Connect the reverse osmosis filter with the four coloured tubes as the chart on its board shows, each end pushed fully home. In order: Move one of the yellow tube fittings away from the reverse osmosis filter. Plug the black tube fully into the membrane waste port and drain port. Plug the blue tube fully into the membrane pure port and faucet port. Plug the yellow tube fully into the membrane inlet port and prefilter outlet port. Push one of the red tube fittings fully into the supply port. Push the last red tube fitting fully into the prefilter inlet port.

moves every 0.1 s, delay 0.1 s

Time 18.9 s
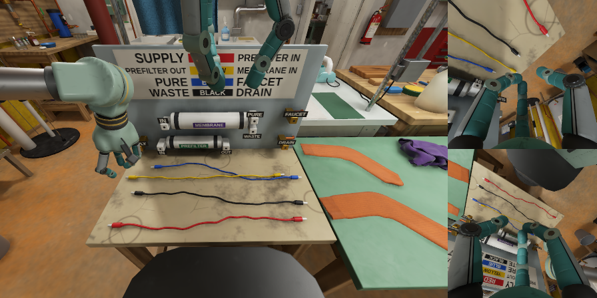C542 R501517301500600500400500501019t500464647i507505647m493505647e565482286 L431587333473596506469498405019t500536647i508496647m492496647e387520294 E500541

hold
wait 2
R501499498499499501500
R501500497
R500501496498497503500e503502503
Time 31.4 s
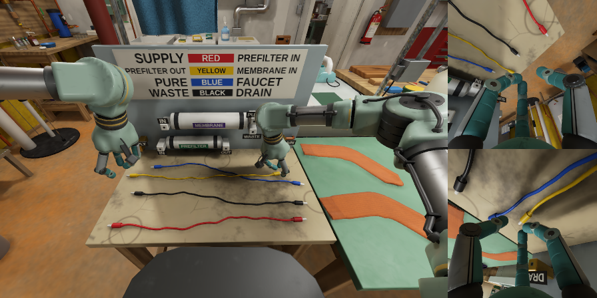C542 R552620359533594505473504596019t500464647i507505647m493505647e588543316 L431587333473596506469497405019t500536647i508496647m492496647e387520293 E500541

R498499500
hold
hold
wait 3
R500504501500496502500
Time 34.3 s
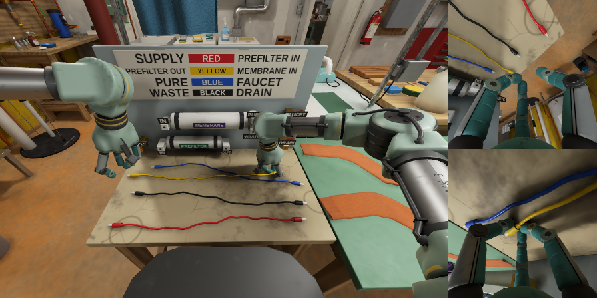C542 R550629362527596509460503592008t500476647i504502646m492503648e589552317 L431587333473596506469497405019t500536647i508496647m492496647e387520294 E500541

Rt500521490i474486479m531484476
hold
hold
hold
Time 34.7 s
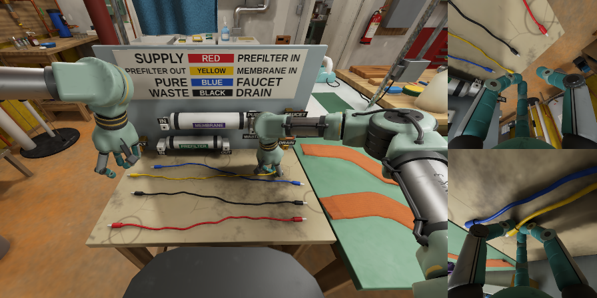C542 R550629362527596509460502592005t500478646i504500646m494502647e589552317 L431587333473596506469497405019t500536647i508496647m492496647e387520294 E500541

R501503497
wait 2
R501499497
R501492497
R501482497
R501471498t500517492i477489482m527486479
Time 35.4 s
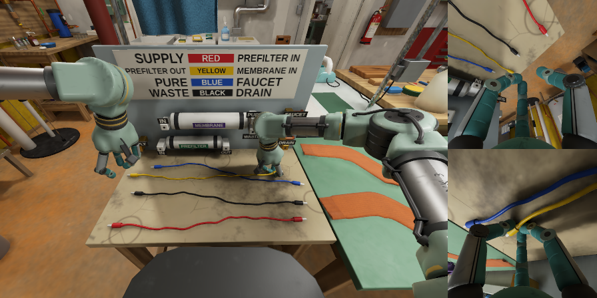C542 R550628362527596508460503592005t500478646i504500646m494502648e589550316 L431587333473596506469497405019t500536647i508496647m492496647e387520294 E500541

R501468499t500513494i481491487m523489484
R500472499
R500481499
Rm523488484
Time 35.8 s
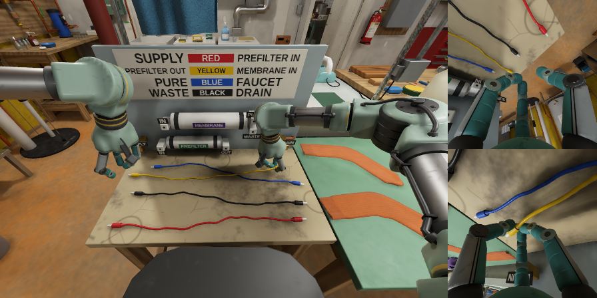C542 R550619362527596509460503592006t500477646i504500646m494502648e589544316 L431587333473596506469497405019t500536647i508496647m492496647e387520294 E500541

hold
R501498499
hold
hold
hold
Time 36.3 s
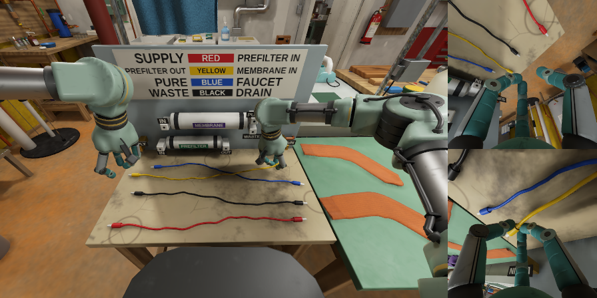C542 R550617362527596508460503592006t500477646i504500646m494502648e589544316 L431587333473596506469497405019t500536647i508496647m492496647e387520294 E500541

R499493490500502500500
R497486480500505500500
R495480468500509500500
R494479460500512500500
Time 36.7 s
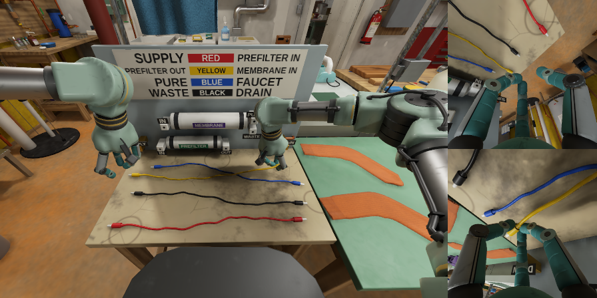C542 R549614357527596507465503594006t500477646i504500646m494502648e590540314 L431587333473596506469497405019t500536647i508496647m492496647e386520293 E500541

R495486454500513500500e506480493
R496494452500513500500e506486494
R499507454500512500500t500516493i478489484m525487481
R501517462500512500500t500515493i479490485m524487482
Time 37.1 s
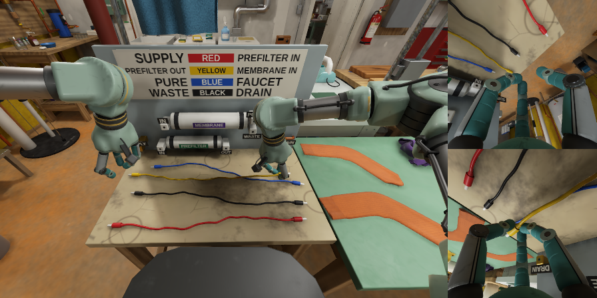C542 R547611342528596504479502598006t500477646i504500646m494502648e592533312 L431587333473596506469497405019t500536647i508496647m492496647e387520294 E500541

R504528481t500514494i480491486m523488483
R506534500499505500500
R506534511
R504530512
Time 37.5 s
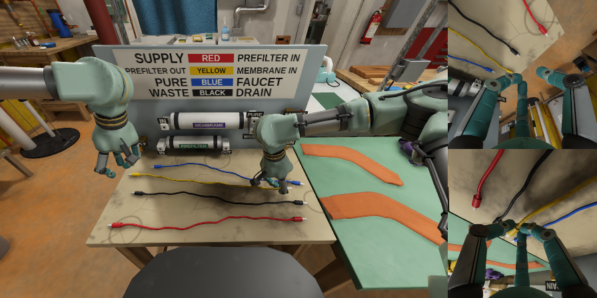C542 R549622338528596501486503599006t500477646i504500646m494502648e593539313 L431587333473596506469497405019t500536647i508496647m492496647e387520294 E500541

R502523508
R501516504
R501509501
hold
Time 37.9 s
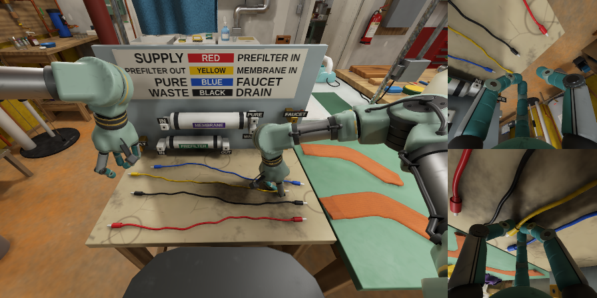C542 R549628341528596501486503599006t500477646i504500646m494502648e592545314 L431587333473596506469497405019t500536647i508496647m492496647e387520293 E500541

hold
Rt500516493i478489484m525487481
Rt500518491i476488481m528486478
Rt500520490i474487478m530484475
Rt500489500i503504501m498503500
Rt500490499m498503499
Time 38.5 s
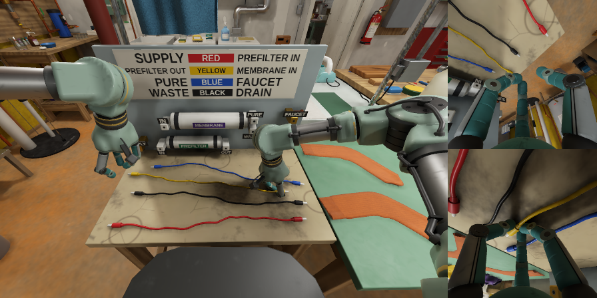C542 R549629341528596501486503599006t500476646i504500646m494502648e592545315 L431587333473596506469497405019t500536647i508496647m492496647e387520294 E500541

Rt500491498m499503499
Rt500489499
Rt500496501i504507503m502500499
Rt500499502i507510504
